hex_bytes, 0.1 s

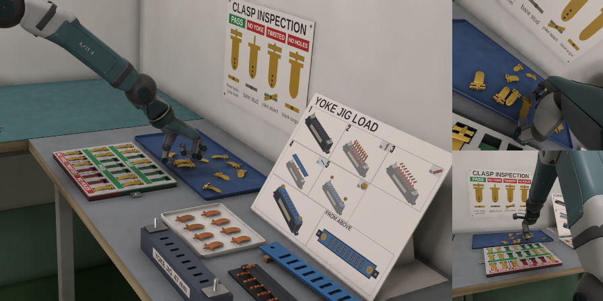R -74 646 1595, -1 100 3, 95 0 31, 25, tips 16 19 107, 16 74 108, 6 44 65. Base. Camera 672, 2 35 94, 100 -6 0

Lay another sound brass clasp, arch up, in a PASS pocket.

8546E68018017F87C5E4F800800800800800800800800800800800800
